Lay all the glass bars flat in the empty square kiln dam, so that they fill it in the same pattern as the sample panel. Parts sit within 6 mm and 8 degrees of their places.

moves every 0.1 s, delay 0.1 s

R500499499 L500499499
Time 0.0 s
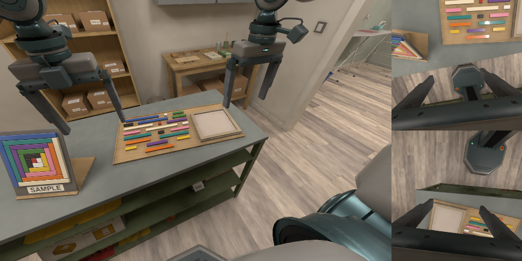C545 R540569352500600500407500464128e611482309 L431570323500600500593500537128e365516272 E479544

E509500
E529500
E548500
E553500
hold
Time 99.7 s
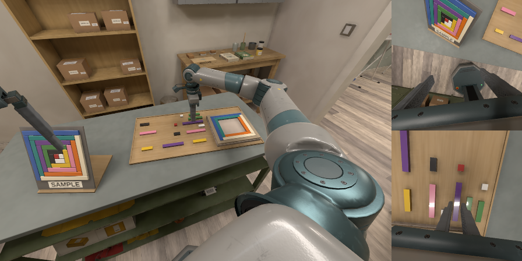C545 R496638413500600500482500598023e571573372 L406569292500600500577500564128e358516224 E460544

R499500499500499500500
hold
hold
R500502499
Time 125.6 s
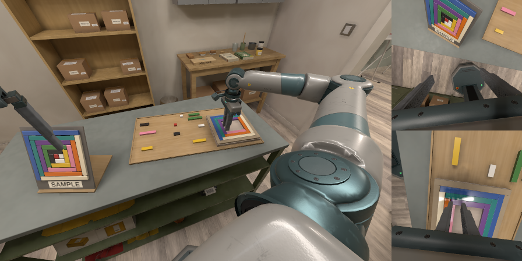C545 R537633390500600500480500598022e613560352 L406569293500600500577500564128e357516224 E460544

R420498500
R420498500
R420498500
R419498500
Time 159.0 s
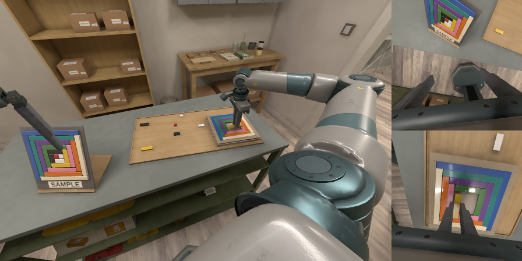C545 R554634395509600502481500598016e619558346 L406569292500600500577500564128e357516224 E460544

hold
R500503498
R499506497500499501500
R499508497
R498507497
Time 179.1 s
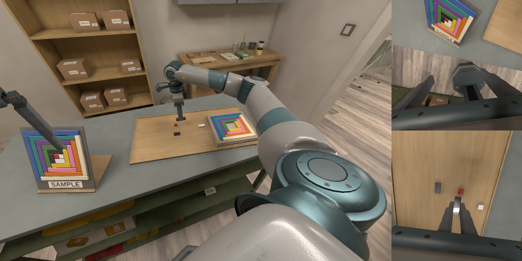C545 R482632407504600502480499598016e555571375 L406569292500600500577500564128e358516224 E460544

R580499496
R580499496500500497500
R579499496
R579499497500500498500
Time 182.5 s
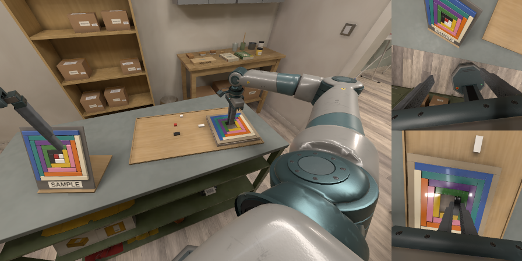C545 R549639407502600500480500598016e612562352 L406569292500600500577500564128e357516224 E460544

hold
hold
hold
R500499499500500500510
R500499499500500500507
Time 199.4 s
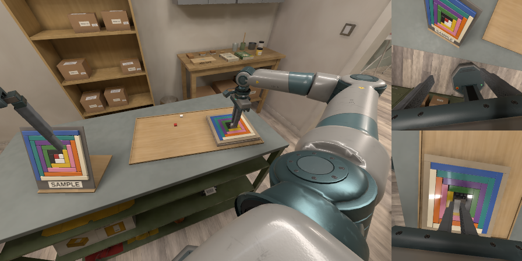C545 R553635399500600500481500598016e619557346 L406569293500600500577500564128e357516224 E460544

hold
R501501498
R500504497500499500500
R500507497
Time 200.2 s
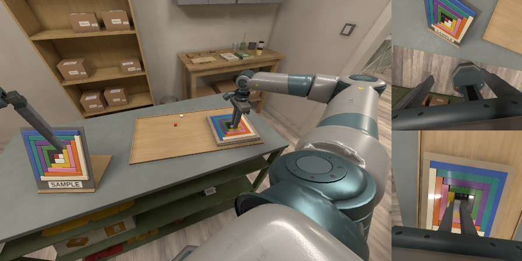C545 R553639399500600500480500598016e619558346 L406569292500600500577500564128e357516224 E460544

R500500497
hold
hold
R500499498500500500510
R500499498500500500507
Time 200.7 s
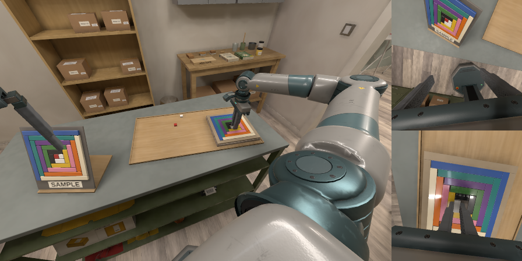C545 R554639398500600500480500598016e620558346 L406569292500600500577500564128e357516224 E460544

hold
hold
hold
hold
R493487501
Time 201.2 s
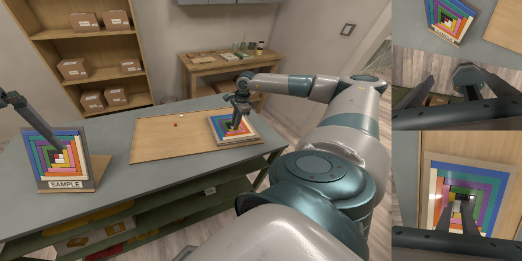C545 R554639398500600500480500598023e620558346 L406569292500600500577500564128e357516224 E460544

R485477505
R469474512
R455480518
R441489523
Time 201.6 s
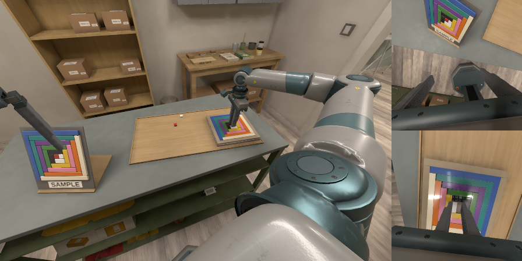C545 R548634400500600500480500598023e617558348 L406569293500600500577500564128e357516224 E460544

R434495526e443520542
R430497527
R429498528
R428497528
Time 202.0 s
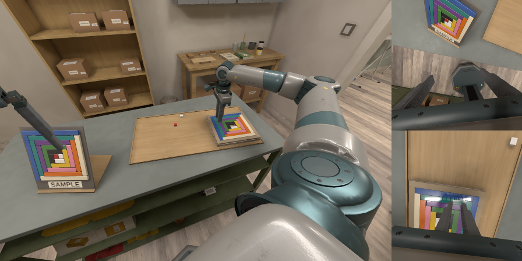C545 R529632408500600499480501598023e602564359 L406569292500600500577500564128e357516224 E460544

R428498527
R427498527
R428499528
R428499528
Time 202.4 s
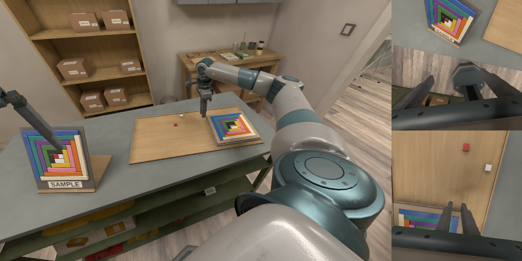C545 R505632418500600499480501598023e576569371 L406569292500600500577500564128e358516224 E460544

R429500528
R434505525
R441511522
R458518516
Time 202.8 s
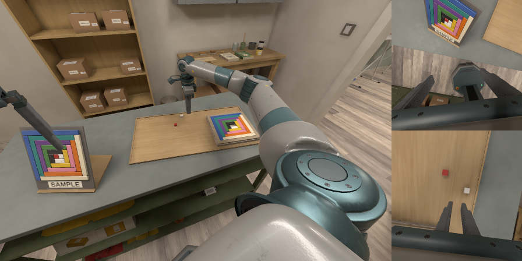C545 R486633425500600499480501598023e558570375 L406569292500600500577500564128e358516224 E460544

R474519510
R488515505
hold
hold
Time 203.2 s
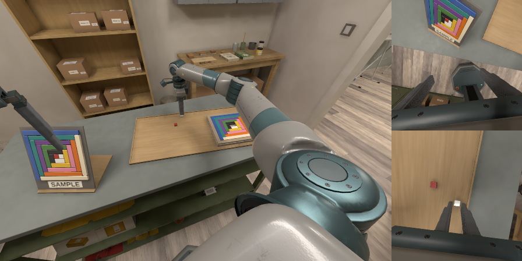C545 R478639429500600500480500598023e544573375 L407569292500600500577500564128e358515224 E460544

hold
hold
hold
R500503498
R500508498
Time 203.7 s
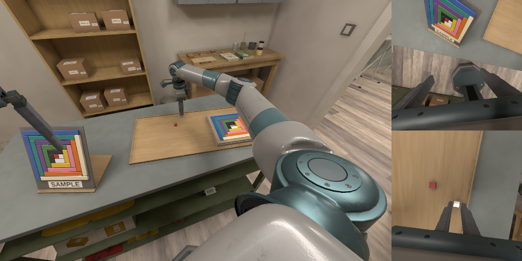C545 R477639429500600500480500598023e544573375 L406569292500600500577500564128e358516224 E460544

R500512498
R500512498
R500509498
hold
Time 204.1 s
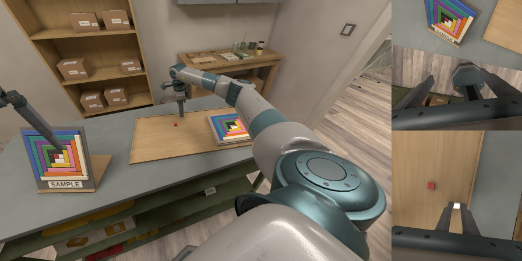C545 R477643429500600500480500598023e544574375 L406569292500600500577500564128e358516224 E460544

hold
R500499499500500500477
hold
hold
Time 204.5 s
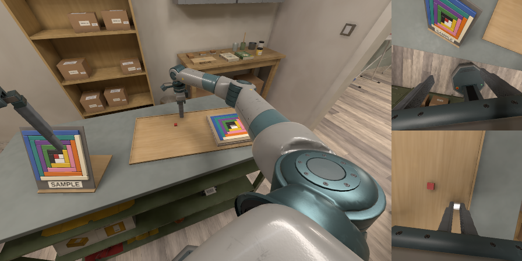C545 R477644429500600500480500598016e544575375 L406569292500600500577500564128e358516224 E460544

hold
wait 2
R500484498
R502470498
R514462494
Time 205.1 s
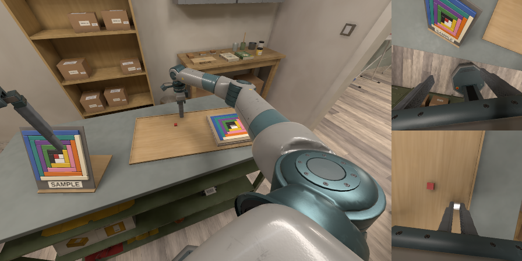C545 R477643429500600500480500598016e544575375 L406569292500600500577500564128e358516224 E460544

R529465489
R546476483
R557486479
R564494477
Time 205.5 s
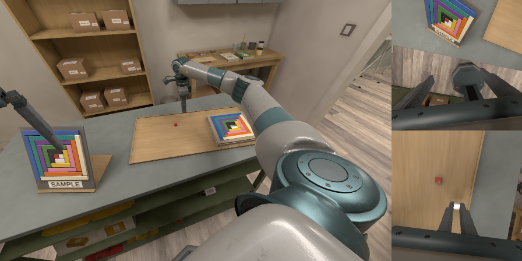C545 R486633426500600501480499598016e558570375 L407569292500600500577500564128e358516224 E460544

R566498476
R567499475
R567499475
R568499474
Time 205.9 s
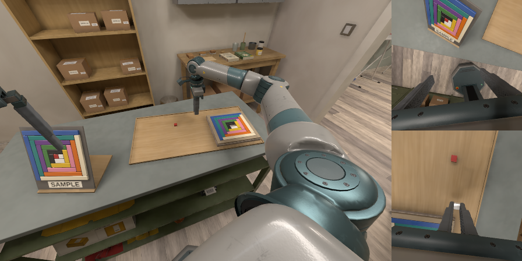C545 R503632420500600501480499598016e573570372 L406569292500600500577500564128e358516224 E460544

R567498475
R568499475
R567498475
R567499475
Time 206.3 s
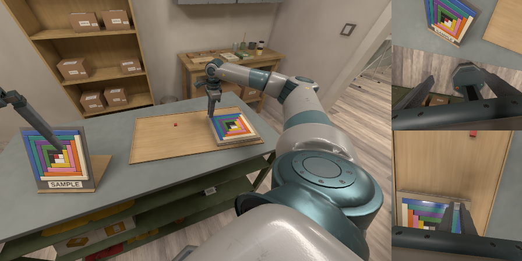C545 R526632413500600500480500598016e598566362 L406569292500600500577500564128e357516224 E460544

R566498475
R562499477
R555500480
R540506485
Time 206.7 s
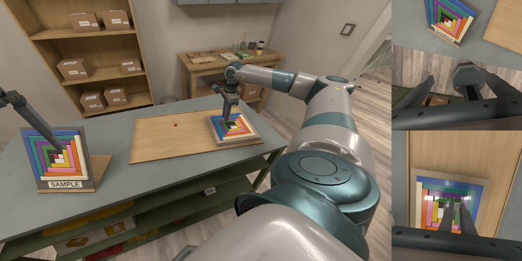C545 R545632406500600500480500598016e613560351 L406569292500600500577500564128e357516224 E460544

R525510490
R512510494
hold
R502502498
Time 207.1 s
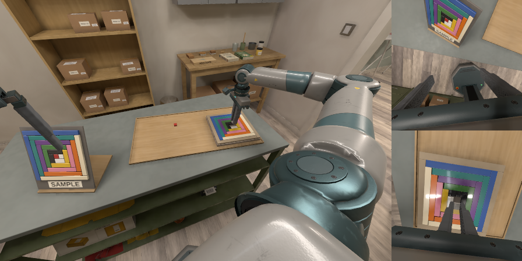C545 R553635403500600500480500598016e617559348 L406569293500600500577500564128e357516224 E460544

hold
hold
hold
R501501499
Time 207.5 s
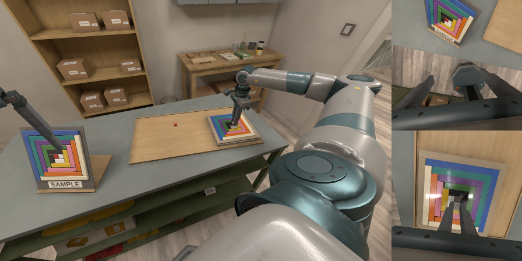C545 R554635403500600500480500598016e618558347 L406569292500600500577500564128e357516224 E460544

R501504500
R501507500
R501508500
R502506500
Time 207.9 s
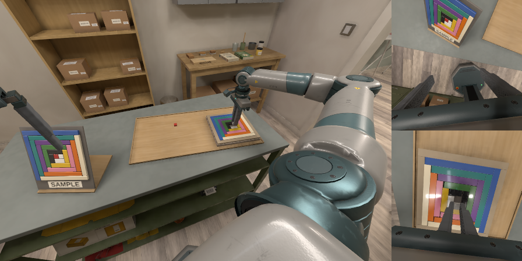C545 R554637403500600500480500598016e618559347 L406569292500600500577500564128e357516224 E460544

R504504499
R504502499
hold
hold
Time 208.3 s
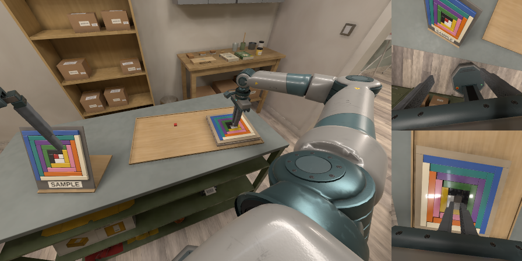C545 R555639403500600500480500598016e618559347 L406569292500600500577500564128e357516224 E460544

hold
R500499499501500500510
R500499499501500500506
hold
R500498499500500500500
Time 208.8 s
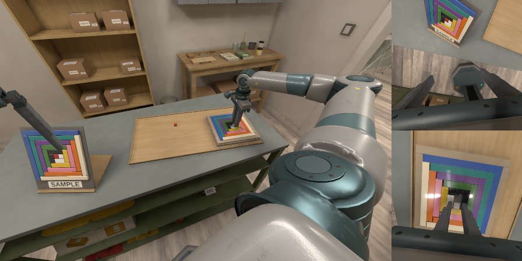C545 R555639404500600500480500598022e618558347 L406569292500600500577500564128e357516224 E460544

hold
hold
hold
R493487499
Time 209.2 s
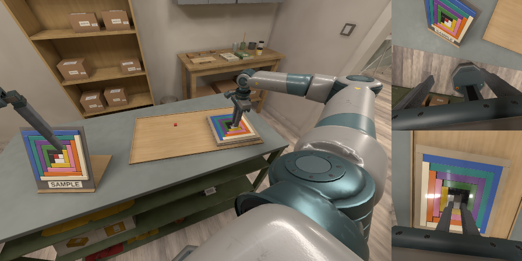C545 R555639404500600500480500598022e618559347 L406569292500600500577500564128e357516224 E460544

R483477499
R465475500
R449481501e469511527
R434490503
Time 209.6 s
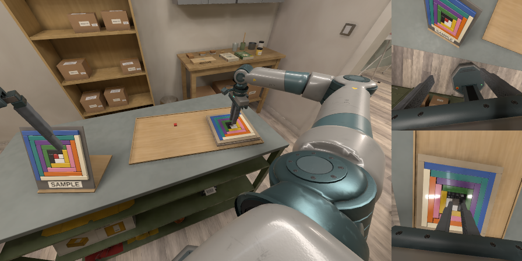C545 R550634404500600500480500598022e616559349 L406569292500600500577500564128e357516224 E460544

R426495504
R421497504
R420498503
R420498503
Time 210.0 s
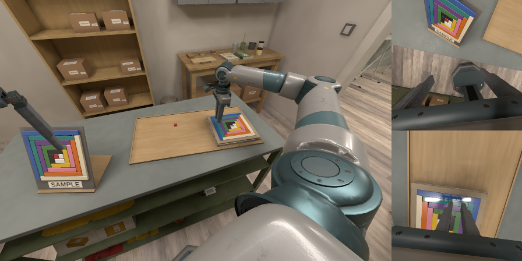C545 R525632405500600500480500598022e598566361 L406569292500600500577500564128e357516224 E460544

R419498503
R419498503
R419498503
R419498503
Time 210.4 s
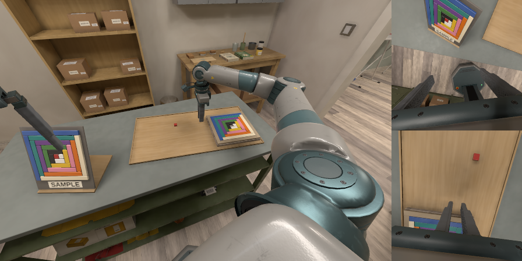C545 R501632407500600500480500598022e577570370 L406569292500600500577500564128e358516224 E460544

R420500503
R425505503
R433512502
R452518501
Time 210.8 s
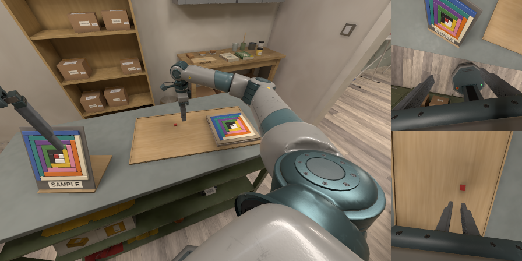C545 R478634408500600499480501598022e556573375 L406569292500600500577500564128e358516224 E460544

R471520500
R487515499
R495508499
hold
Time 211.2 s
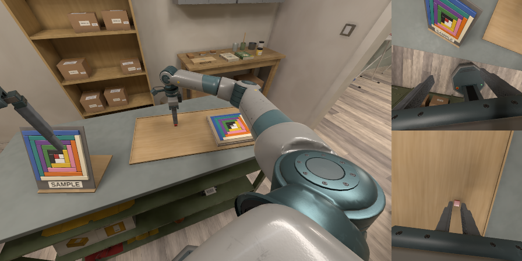C545 R470639408500600500480500598022e549576375 L407569292500600500577500564128e358516224 E460544

hold
hold
R500504499
R500508499
R501512499
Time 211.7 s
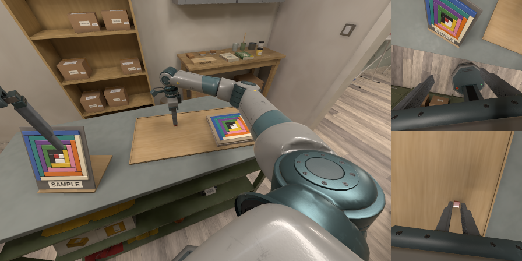C545 R470640408500600500480500598022e549576375 L406569292500600500577500564128e358516224 E460544

R500512499
R500509499
hold
hold
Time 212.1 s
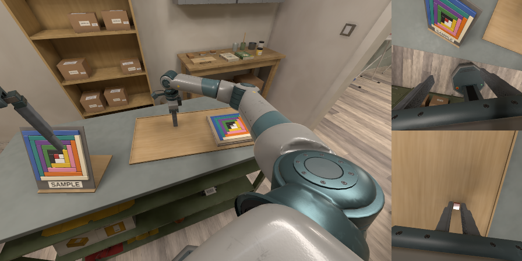C545 R470643408500600500480500598022e549578374 L406569292500600500577500564128e358516224 E460544

R501500498500500500478
hold
hold
hold
